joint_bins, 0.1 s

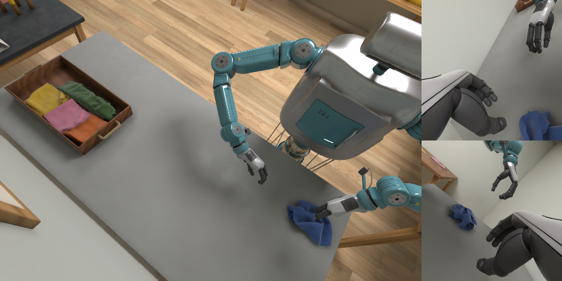R joints 57 57 -78 106 126 -26 -71, 432 -113 908, 12 45 -88, 23 85 47, 36, tips 15 22 124, 21 72 126, 4 72 125. L joints 103 54 -103 128 61 -54 49, 443 140 1011, 0 0 -100, -82 58 0, 34, tips 15 -23 124, 21 -71 125, 4 -71 125. Torso joints 330. Base. Camera 870 -165 1792, -45 -19 -87, -58 80 12

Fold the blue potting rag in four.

126 120 125 126 128 135 125 96 128 128 128 128 128 128 128 128 128 127 128 128 128 127 128 128 90 128 128 128 128 128 128 128 128 128 129 128 128 128
